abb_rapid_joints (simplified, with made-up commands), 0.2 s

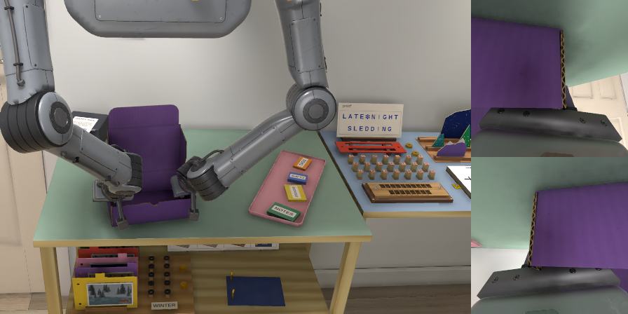R joints -10 20 -82 77 65 -29 28, 205 -110 31, 71 -5 -71, -8 99 -15, 22. L joints -38 -2 -33 81 40 2 2, 191 104 35, 71 14 -69, -8 99 11, 22. Torso joints 732. Base. Camera -1019 105 870, 83 -23 -50, -22 -97 8
T_ROB_R: MoveAbsJ [-10.3,20.4,-82.5,77.1,64.6,-28.6,27.6], v10, fine, tool0;
T_ROB_R: g_MoveTo 22.4;
T_ROB_L: MoveAbsJ [-38.3,-2.2,-32.5,80.6,40.4,1.8,1.9], v10, fine, tool0;
T_ROB_L: g_MoveTo 21.8;
Set_torso [732.3];
Set_base [0.0,0.0,0.0];

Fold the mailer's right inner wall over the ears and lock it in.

T_ROB_R: MoveAbsJ [-10.5,20.6,-82.4,78.0,65.5,-28.2,26.5], v20, fine, tool0;
T_ROB_R: g_MoveTo 21.6;
T_ROB_L: MoveAbsJ [-39.1,-1.5,-32.6,82.4,39.7,1.3,2.4], v40, fine, tool0;
T_ROB_L: g_MoveTo 21.5;
Set_torso [729.7];
Set_base [0.0,0.3,0.0];
